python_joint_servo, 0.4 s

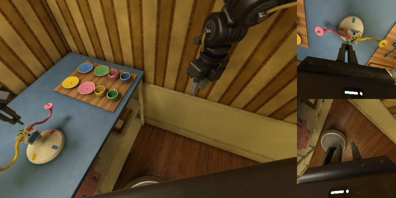R joints 132 33 -123 131 -61 21 -13, 411 -234 1011, 0 0 -100, 29 -96 0, 28. L joints 130 58 -131 124 -74 13 -146, 417 407 963, 1 0 -100, -89 45 -1, 9. Torso joints 691. Base. Camera 123 -11 1378, 59 -10 -80, -16 -99 0
right.servo_j([2.304, 0.573, -2.155, 2.294, -1.066, 0.359, -0.233])
right.gripper.move(0.028)
left.servo_j([2.266, 1.016, -2.286, 2.165, -1.292, 0.224, -2.555])
left.gripper.move(0.009)
torso.move(0.691)
base.move(0.000, 0.000, 0.000)

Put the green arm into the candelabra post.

right.servo_j([2.305, 0.571, -2.154, 2.295, -1.066, 0.359, -0.231])
left.servo_j([2.261, 1.043, -2.295, 2.180, -1.296, 0.203, -2.547])
left.gripper.move(0.000)
